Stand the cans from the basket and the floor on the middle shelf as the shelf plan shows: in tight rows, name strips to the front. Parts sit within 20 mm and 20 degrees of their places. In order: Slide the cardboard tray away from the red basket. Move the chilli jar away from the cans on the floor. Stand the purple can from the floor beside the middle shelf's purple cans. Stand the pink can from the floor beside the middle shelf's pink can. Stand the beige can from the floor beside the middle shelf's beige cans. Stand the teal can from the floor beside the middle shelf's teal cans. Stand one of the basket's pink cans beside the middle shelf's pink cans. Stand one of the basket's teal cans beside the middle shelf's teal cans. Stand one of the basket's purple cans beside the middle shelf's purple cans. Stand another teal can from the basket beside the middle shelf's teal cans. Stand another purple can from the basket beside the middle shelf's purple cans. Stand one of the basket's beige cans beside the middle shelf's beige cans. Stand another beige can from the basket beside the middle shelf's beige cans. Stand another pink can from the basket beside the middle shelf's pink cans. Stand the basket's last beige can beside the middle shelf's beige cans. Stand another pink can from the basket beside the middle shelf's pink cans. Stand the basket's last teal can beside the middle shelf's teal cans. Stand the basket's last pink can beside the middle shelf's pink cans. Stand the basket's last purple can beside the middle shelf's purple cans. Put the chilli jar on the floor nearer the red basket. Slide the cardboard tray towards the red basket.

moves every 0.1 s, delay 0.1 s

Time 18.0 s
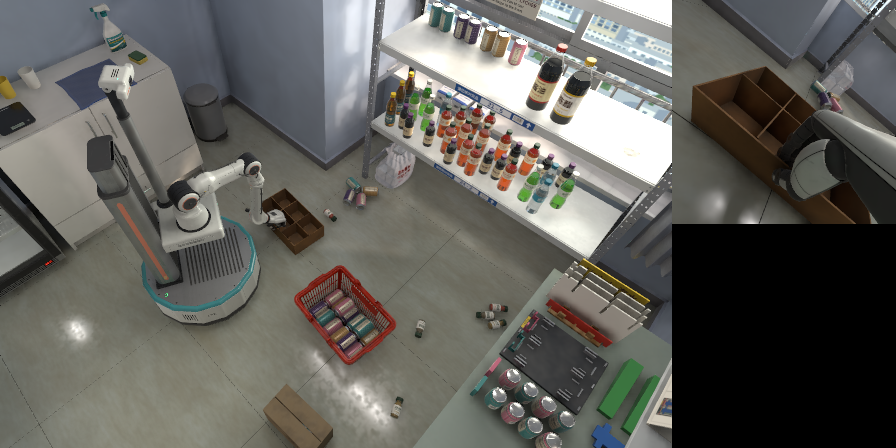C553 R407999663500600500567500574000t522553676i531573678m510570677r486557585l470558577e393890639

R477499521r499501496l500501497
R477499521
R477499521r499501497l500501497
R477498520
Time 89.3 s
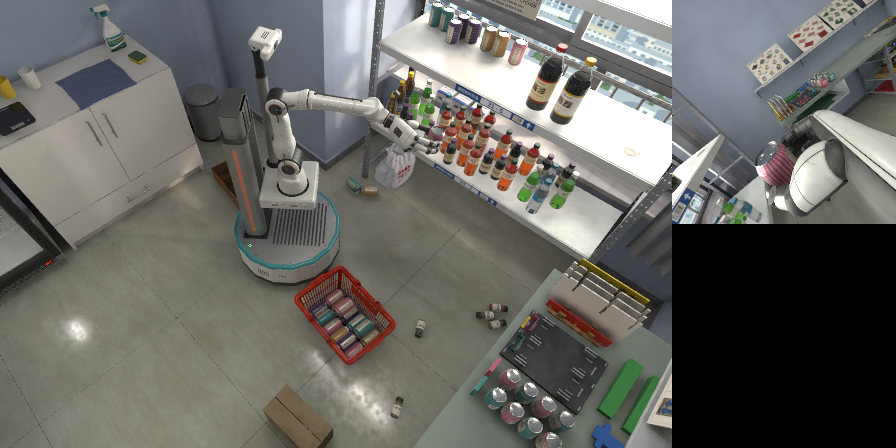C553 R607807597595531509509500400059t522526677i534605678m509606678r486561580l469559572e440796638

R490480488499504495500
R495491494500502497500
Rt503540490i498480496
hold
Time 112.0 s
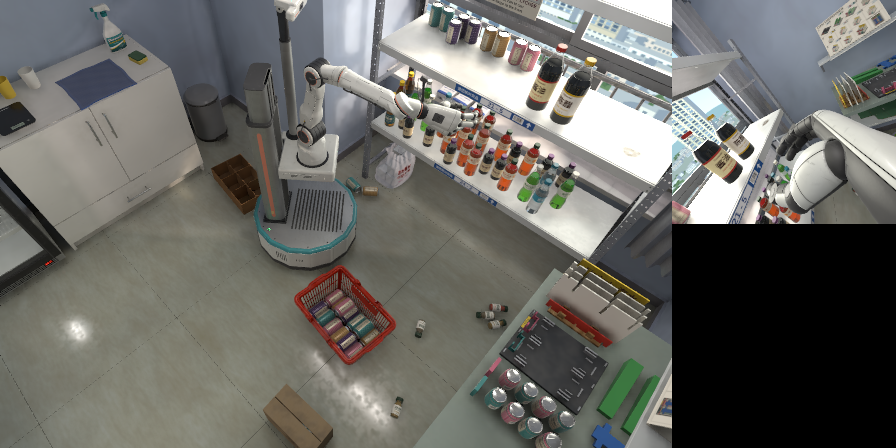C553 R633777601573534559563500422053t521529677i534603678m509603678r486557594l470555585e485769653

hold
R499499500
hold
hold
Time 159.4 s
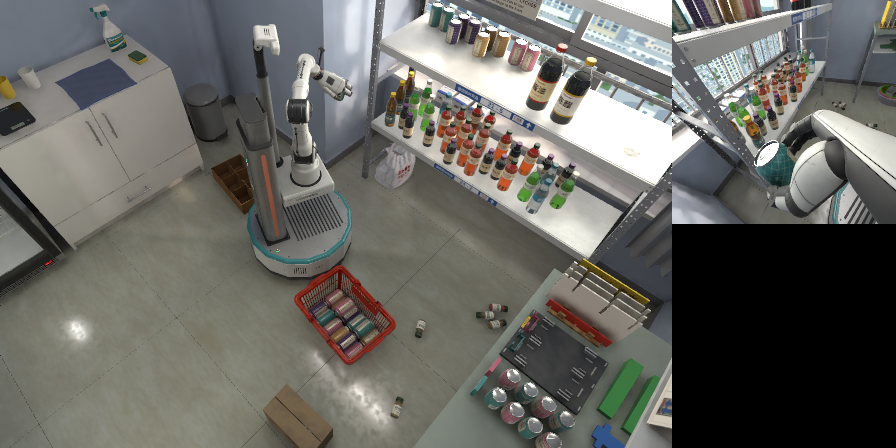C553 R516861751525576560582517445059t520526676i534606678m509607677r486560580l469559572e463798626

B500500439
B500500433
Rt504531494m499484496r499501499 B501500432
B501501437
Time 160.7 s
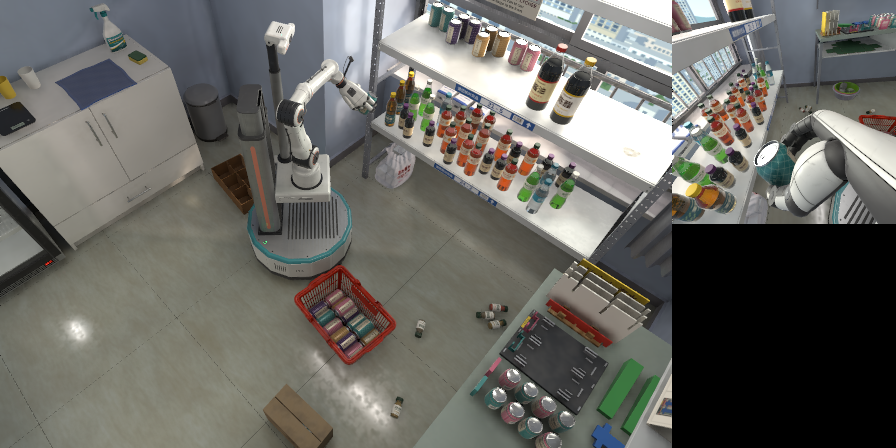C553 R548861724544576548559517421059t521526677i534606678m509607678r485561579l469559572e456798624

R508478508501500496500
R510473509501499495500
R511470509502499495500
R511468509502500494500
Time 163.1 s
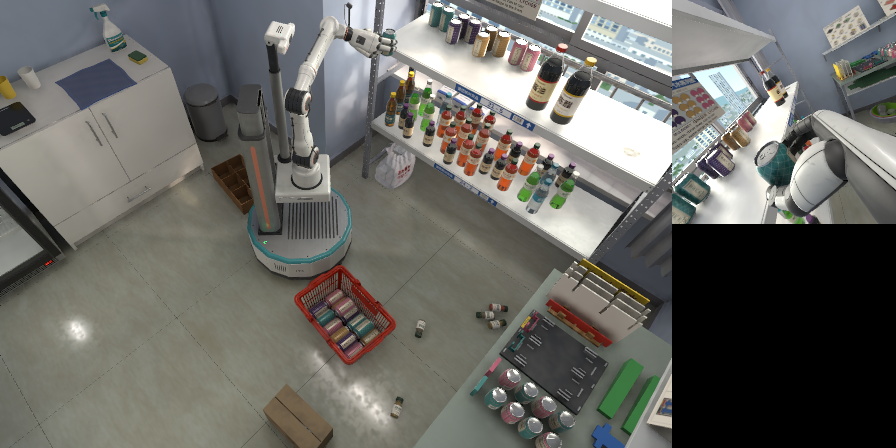C553 R568781740575539553559498419059t521526677i534606678m509607678r485561579l469559572e464795641

R510485508502501497500
R511488510502500497500
R513493512501500498500
R515496515
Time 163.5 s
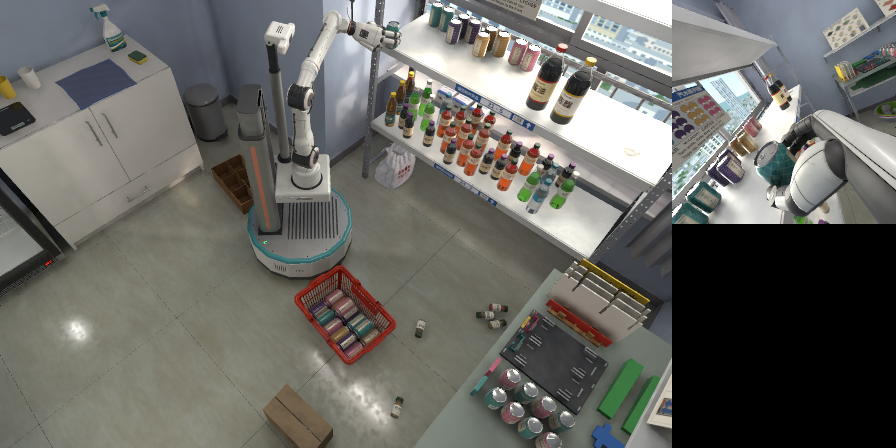C553 R573776744577536554558498419059t521526677i534606678m509607678r486561579l469559572e466794648

R521500520
R527505526
R528511528
R525514524501500498500
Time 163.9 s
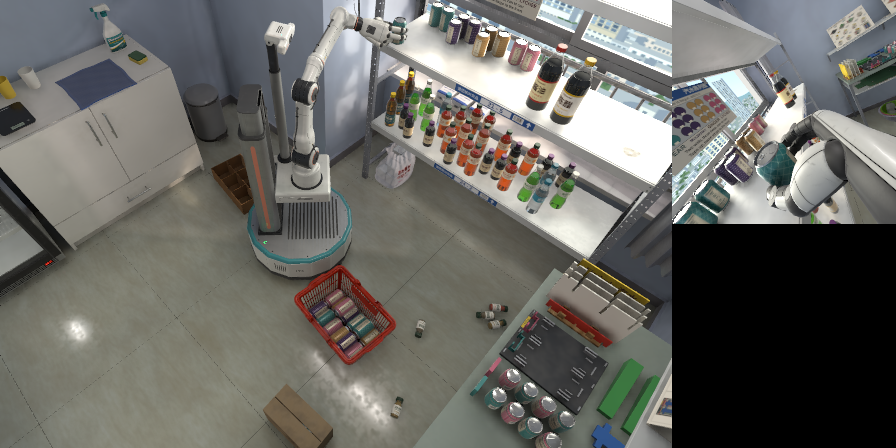C553 R583778755577536553558498418059t521526677i534606678m509607678r486561579l469559572e473796661

R519512518
R512509511
R505503504
hold
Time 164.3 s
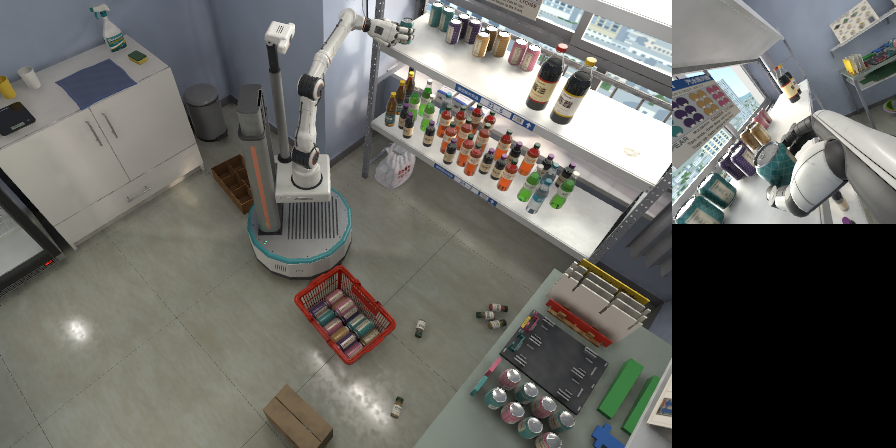C553 R591783762577535553557497418059t520526677i534606678m509607678r486561579l469559572e476797667

R498498499500500500500
hold
R499499499
hold
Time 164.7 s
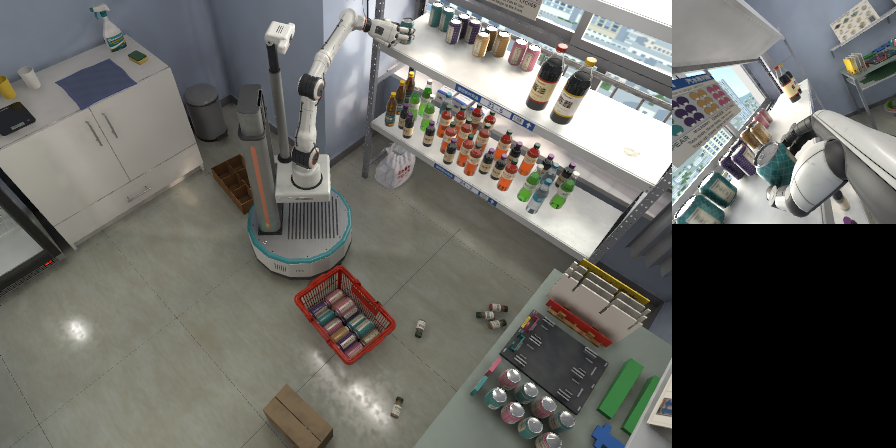C553 R591783763577535553557497418059t520526677i534606678m509607678r486561579l469559572e476797667

hold
R499498497
R500498496
hold
hold
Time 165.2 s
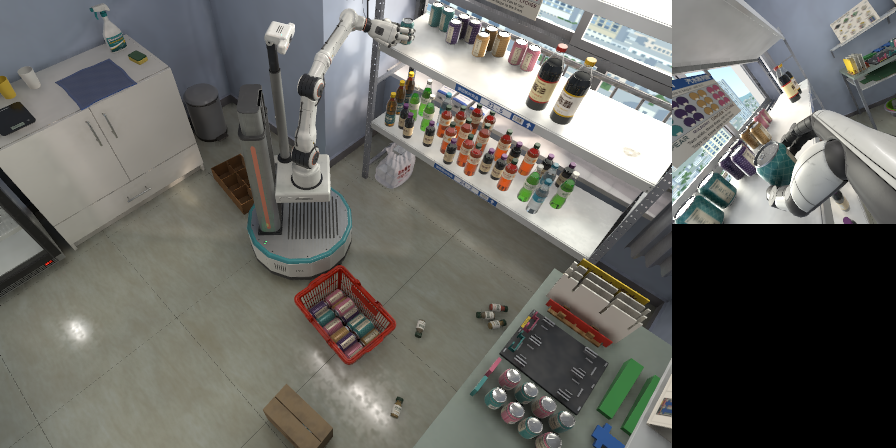C553 R591783762577535553558497418059t520526677i534606678m509607678r486561579l469559572e476797666

hold
R507501501
R516503505
R524506508501500501500
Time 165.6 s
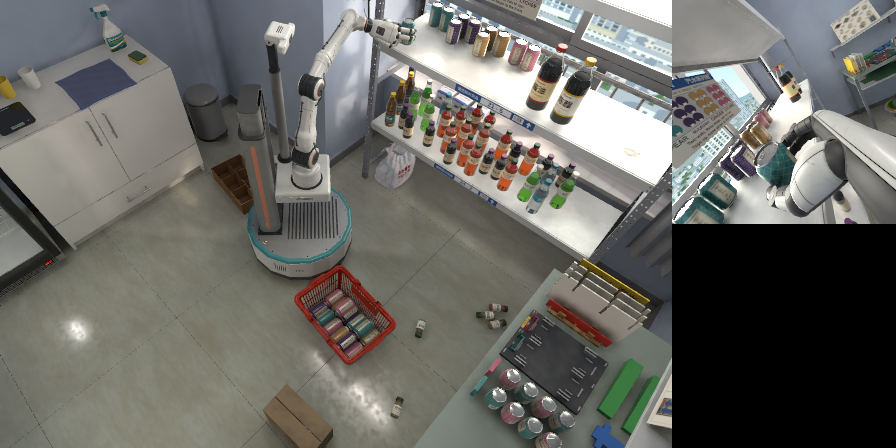C553 R595784763577535553558497418059t520526677i534606678m509607678r486561579l469559572e478798669

R528506508
R529506508501500500500
R528506508501500500500
R524505507
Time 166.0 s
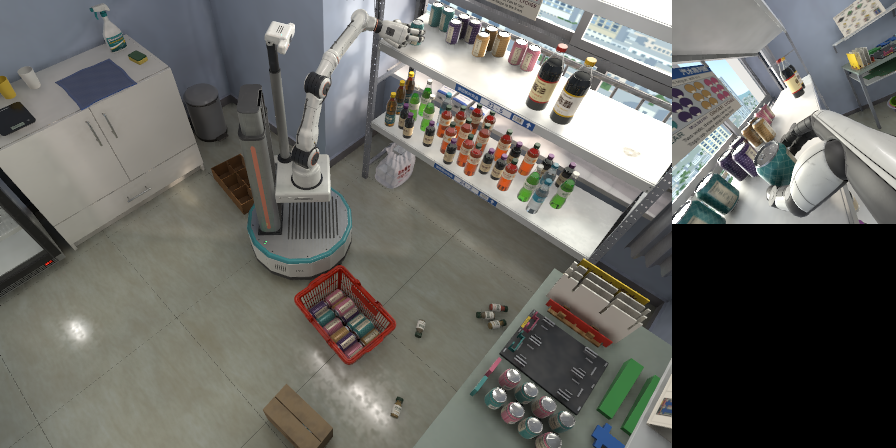C553 R608788768577535554558499418059t520526677i534606678m509607678r486561579l469559572e485801676

R520504505501500499500
R515503504
R511503503501500500500
R506504502t505531493i499485497
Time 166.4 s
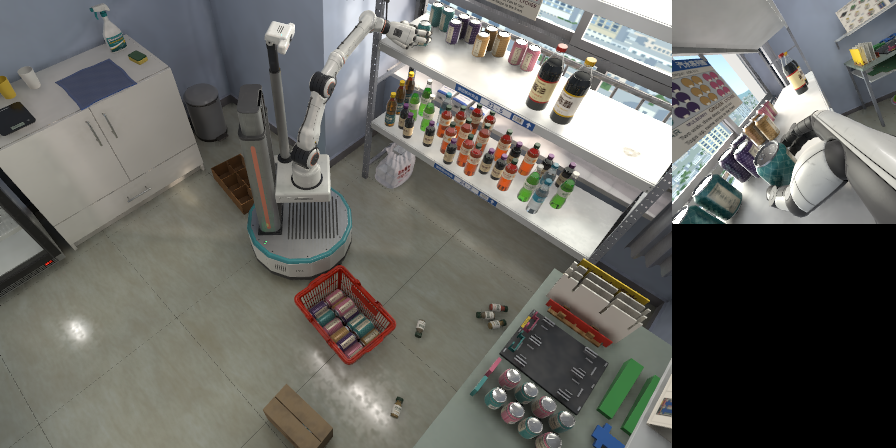C553 R615790770577535554558500418059t520526677i534606678m509607678r486561579l469559572e489804681

R503505501
R502506500
R501504499
R499501499
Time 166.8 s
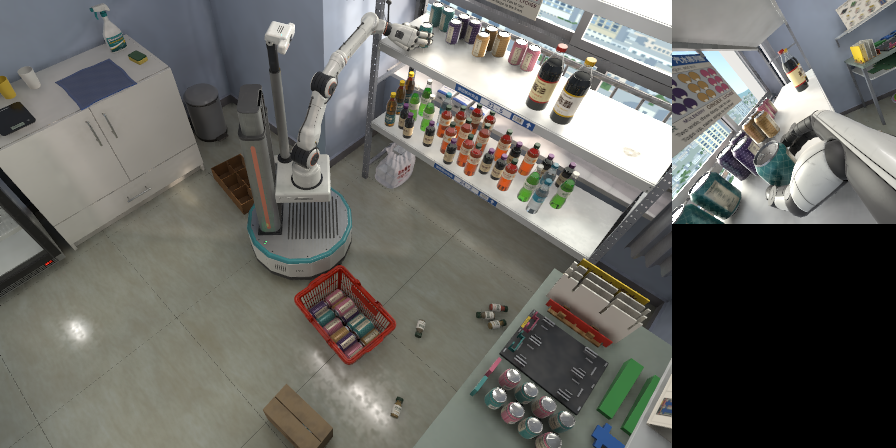C553 R617793771577534554558500418059t522525677i534606678m509606677r486561579l469559572e490805681

R499501499
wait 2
Rt501516498i499493499m499492498
R500499499t499500500i499500500m500499500
R500500499t500499500i500501500m500501500
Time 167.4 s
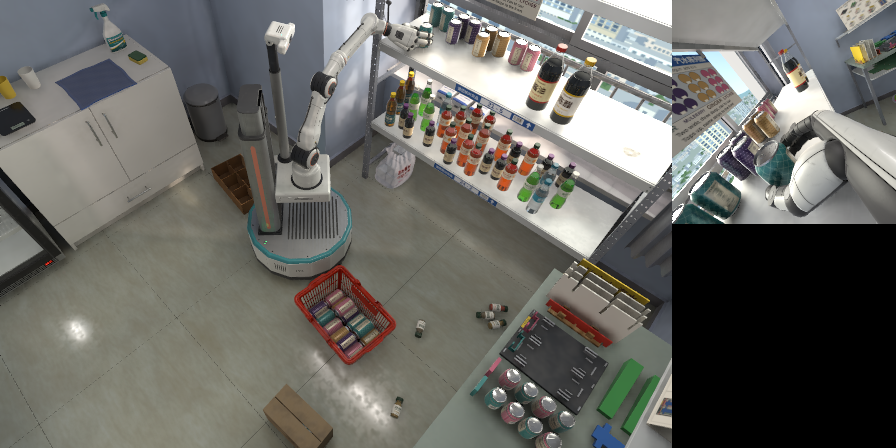C553 R617793771577535554558500418061t522524677i534606678m509607678r486561579l469559572e490805681

Rt500499500i500502500m500502500
Rt500499500i500502500m500502500
R499498499t500498500i500503500m500503500
R499497499t500493500i500508500m500508500r500498505l501498505
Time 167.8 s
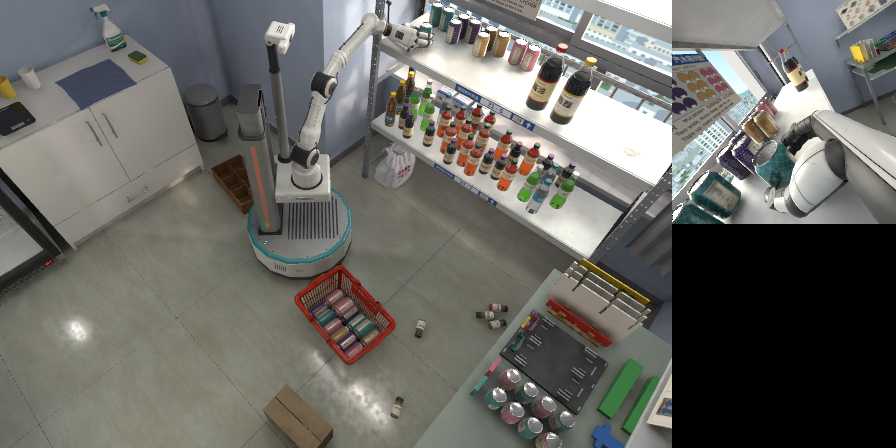C553 R617793771577535554558500418066t522522677i534608678m509609678r486561579l469559572e490805681

R499497499t500492500i500509500m500508500
R500498498500496499500t499495500r500497509l501497508
R500499497500492499500i499503500r500499506l500499505
R500498495500489499500r500500505l500500504
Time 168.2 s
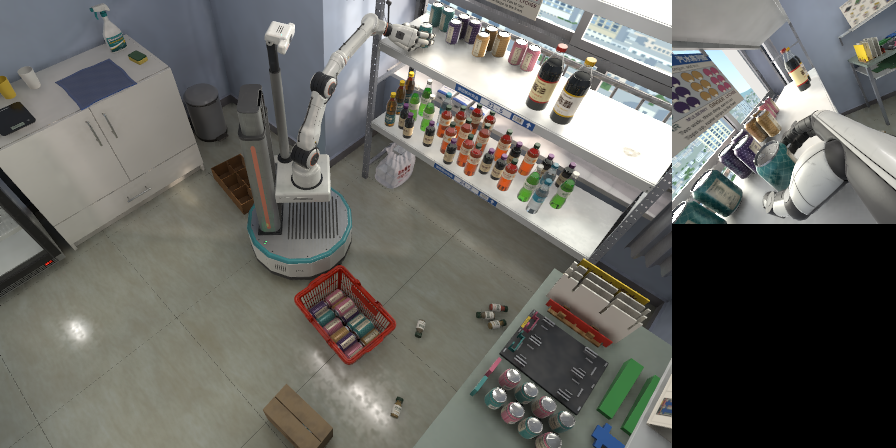C553 R617793771574534558562499422081t521515677i534617678m509617678r486558588l469556580e489803678

R499498496500486499500t500501500r500500503l501500502
R500498496501485499500r500500503l501500502
R500499496502485499500l501500502
R501499496501485499500r500499502l500500502
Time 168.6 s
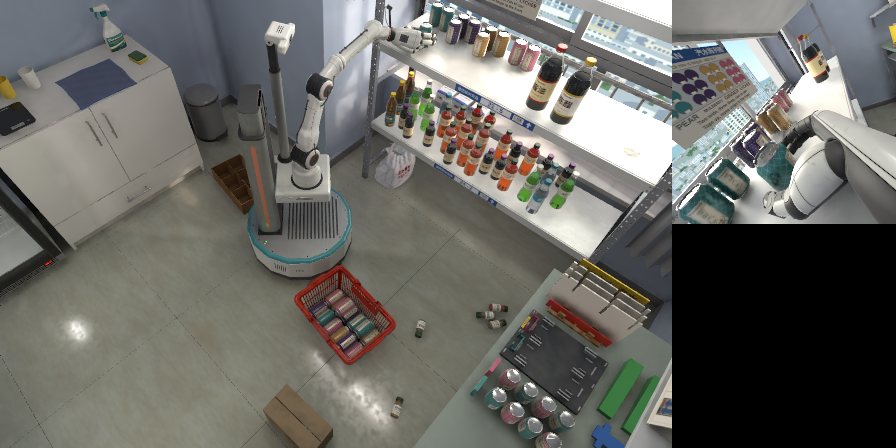C553 R617793771560532573577499436080t521516677i533617678m509617678r486558592l470556583e485799668

R501498495501486500500r500499502
R501498495501487500500l501499501
R501498496501489500500
R501498497501490500500
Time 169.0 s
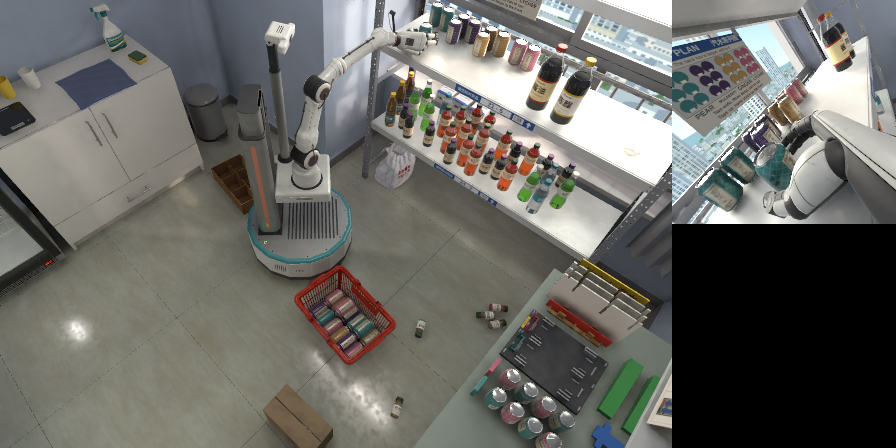C553 R617793771546531583588500452080t521516677i533617678m509617678r486557594l470555584e483798663

R500498498501491500500
R500498497501493500500
R500498497500494499500
R500498498500494499500
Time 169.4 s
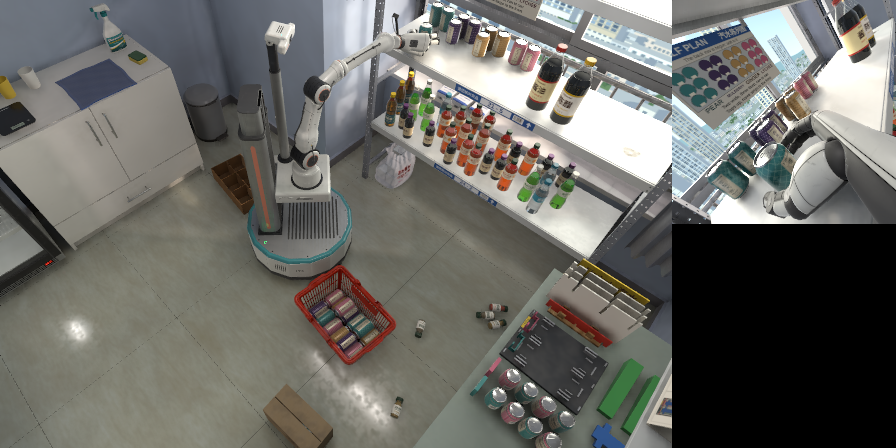C553 R617792770536530588593500463080t521516677i533617678m509617678r486557594l470555584e483797661

R501498498501494500500
R501499498501495500500
R500499498501495500500
R500498498500495500500
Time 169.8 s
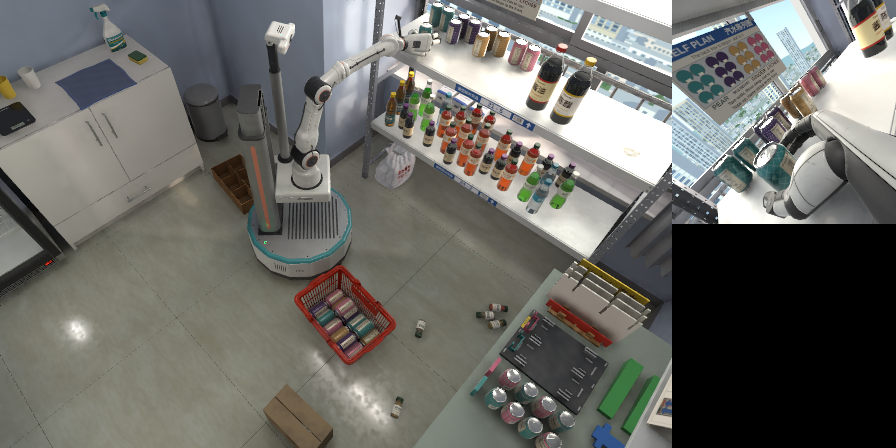C553 R617792771528529591596500471080t521516677i533617678m509617678r486557594l470555584e485797661

R501498498500495500500
R500499498501495500500
R500499497501496500500
R500498498501495500500
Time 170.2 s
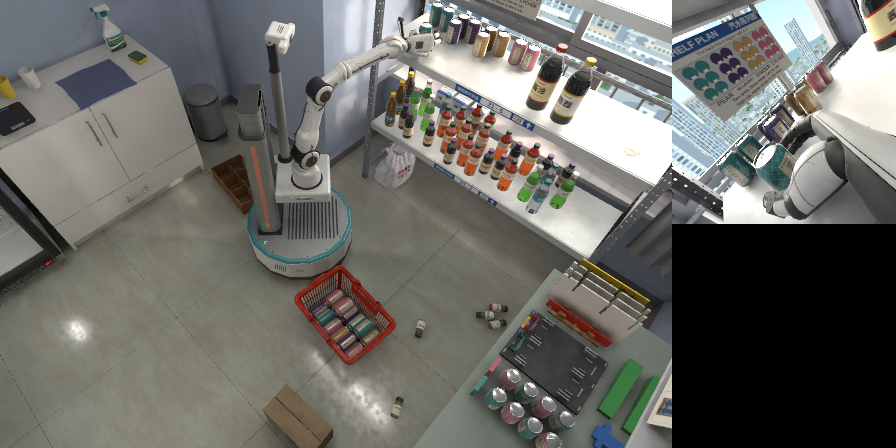C553 R617792770522529593597500477080t521516677i533617678m509617678r486557594l470555584e486798660

R500498499501494500500
R501499498500494500500
R501499498500494499500
R501499498501493500500
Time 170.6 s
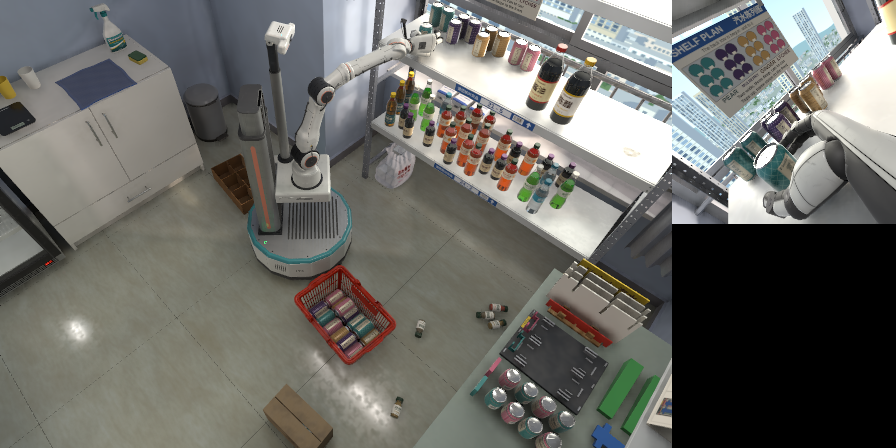C553 R617792770513529595599500486080t521516677i533617678m509617678r486557594l470555584e489798661

R501499498501492500500
R501498498502490500500
R502498498502489500500t500502500i500497500m500497500
R502498499501491500500t500508500i500492500m500492500
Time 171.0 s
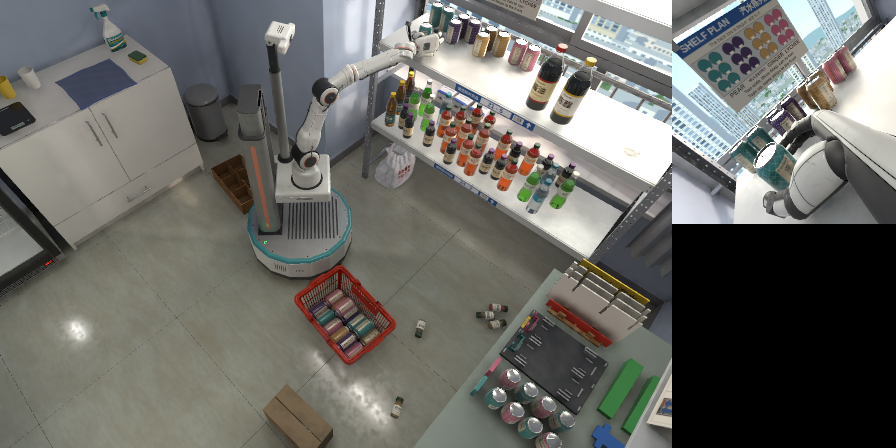C553 R618792770499527596600500501080t521516677i533617678m509617678r486557594l470555584e494800661

R501498499501493500500t500511500i500488500m500488500
R500498498501496500500t500511500i500488500m500488500
Rt500510500i500495500m500495500
Rt500504499m500498499
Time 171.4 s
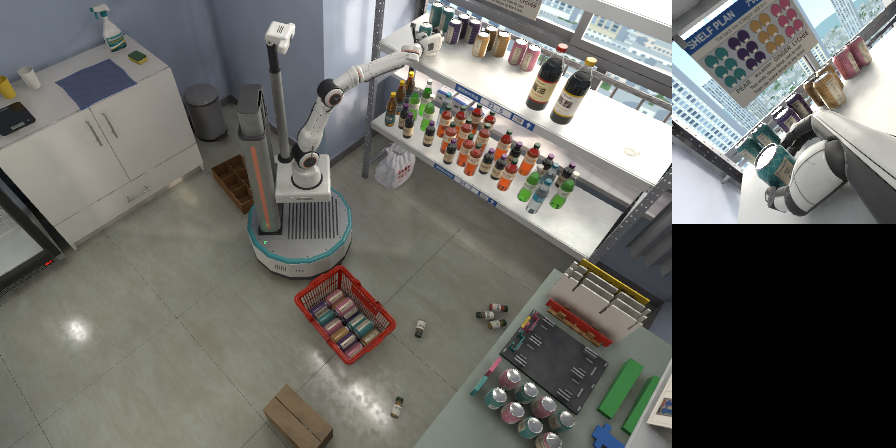C553 R618792770493526596600500508062t521524677i534607678m509607678r486557594l470555584e498802662

Rt501516497i499493499m500493498r500500497l500501497
Rt502527494i499486497m499487496r500500496l501500496
Rt503531494i499485497m499485496r500500496l501501496
Rt503532493i499482496m499482495r500500496l501501496
Rr500500496
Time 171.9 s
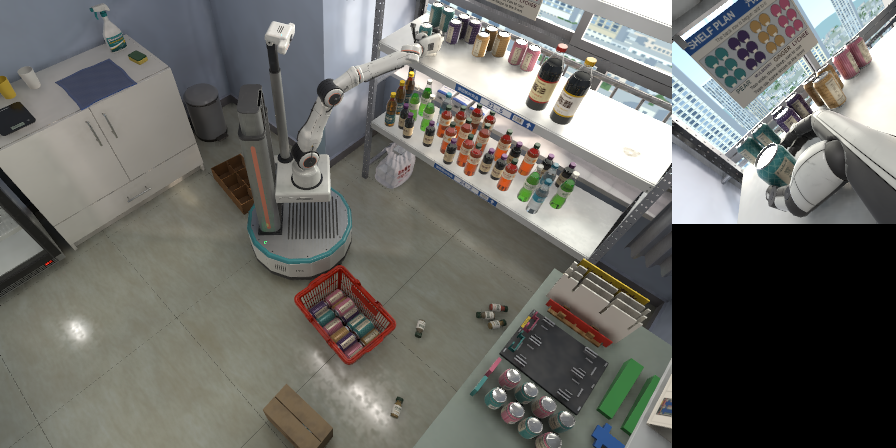C553 R618792770493526596600500507060t521525677i534606678m509607678r486557590l470556580e498802662

Ri498483497r500501496l500501497
Rm500484496r500501496l500501497
hold
Rr500501496l500501497
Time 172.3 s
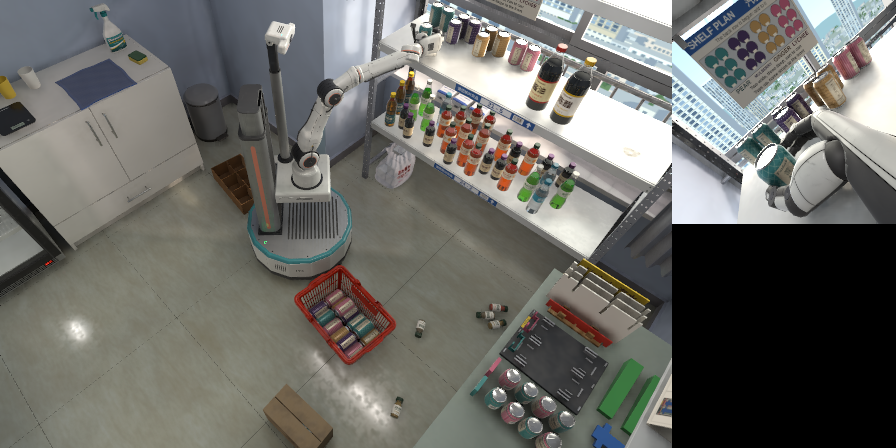C553 R618792770493526596600500507060t521525677i533605678m509606678r486558585l470558576e498802662

hold
R498498499
Rr499502498l500501498
hold
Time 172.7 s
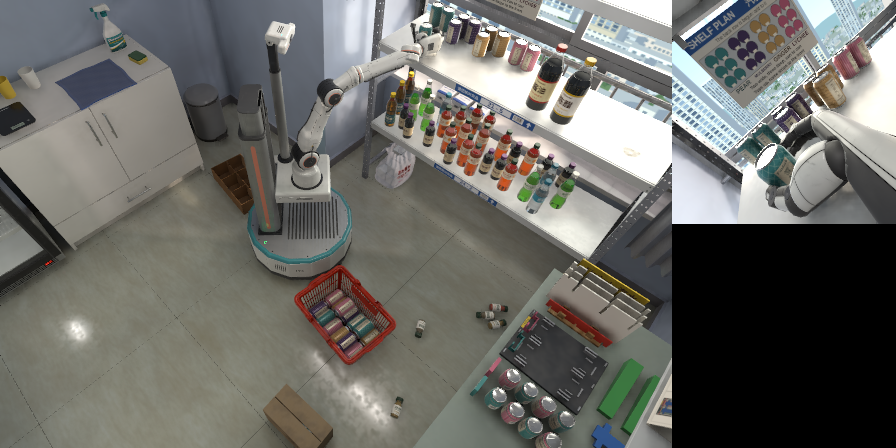C553 R618792770493526596600500507060t521525677i533605678m509606678r486559581l469559573e498802662

hold
R499491503500501500500r500502499
R500486509500503500500
R501488517500506499500
R503494522500508499500
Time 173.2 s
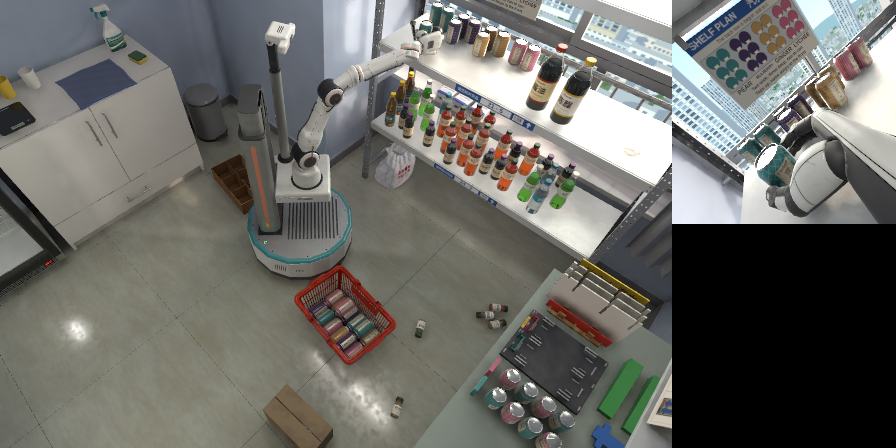C553 R618789773496527596600500504060t521525677i533605678m509606678r486561580l469559572e499802664

R502497523501508500500
R502497521501508500500
R502497519500507499500
R501497517500507499500
